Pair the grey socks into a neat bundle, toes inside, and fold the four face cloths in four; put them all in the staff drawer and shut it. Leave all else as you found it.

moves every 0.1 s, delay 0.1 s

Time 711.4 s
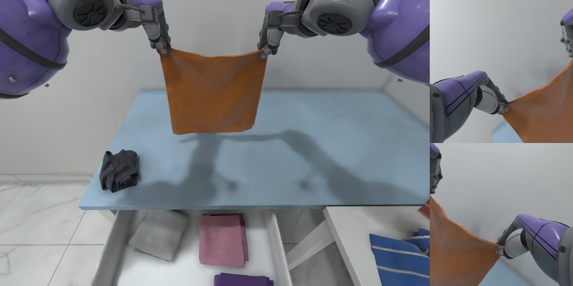C546 R531540364491589545487454588000t515540625i522551626m505551626r487547622e602525283 L472539364507588547487547413000t516462626i521447626m508451626r488453621e406538284 E500546

hold
hold
hold
hold
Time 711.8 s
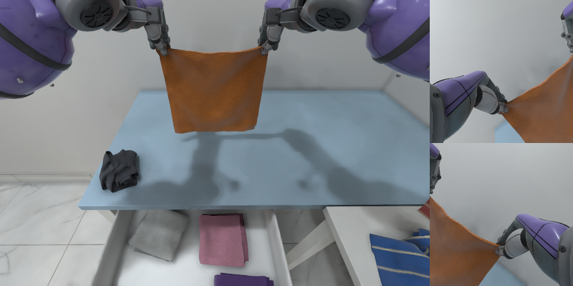C546 R531539365492588547486453587000t515540625i522551626m505551626r487547622e602525283 L472539364506588547488547413000t516462626i521447626m508451626r488453621e406538284 E500546

hold
hold
hold
hold
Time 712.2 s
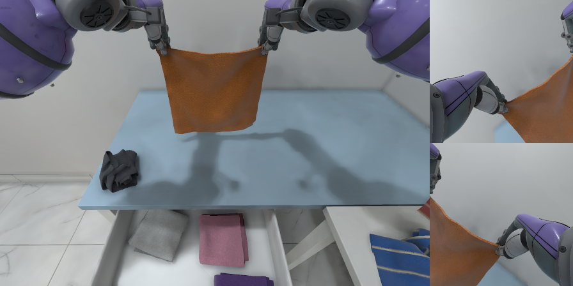C546 R531539365492588546486453587000t515540625i522551626m505551626r487547622e602525283 L472539364506588547488547413000t516462626i521447626m508451626r488453621e406538284 E500546

hold
hold
hold
hold
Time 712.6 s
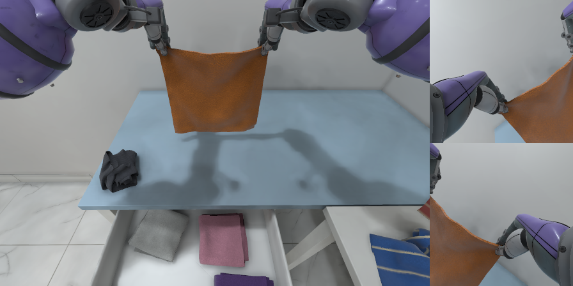C546 R531539365492588546486453587000t515540625i522551626m505551626r487547622e602525283 L472539364506588547488547413000t516462626i521447626m508451626r488453621e406538284 E500546

hold
hold
hold
hold
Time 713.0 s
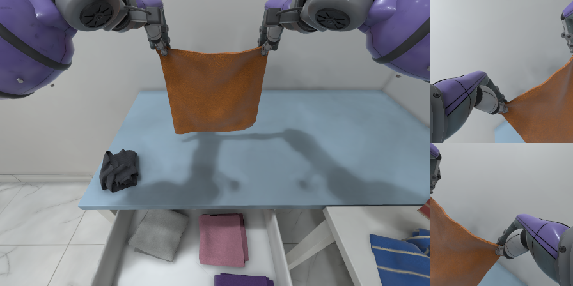C546 R531539365492588546486453587000t515540625i522551626m505551626r487547622e602525283 L472539364506588547488547413000t516462626i521447626m508451626r488453621e406538284 E500546

hold
hold
hold
hold
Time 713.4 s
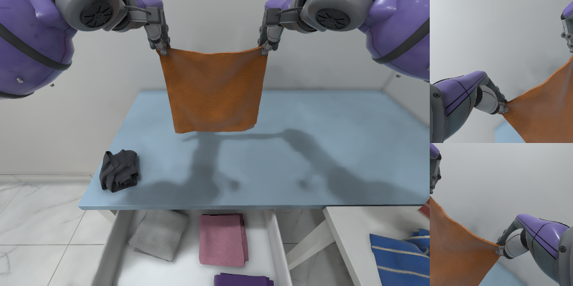C546 R531539365492588546486453587000t515540625i522551626m505551626r487547622e602525283 L472539364506588547488547413000t516462626i521447626m508451626r488453621e406538284 E500546

hold
hold
hold
hold
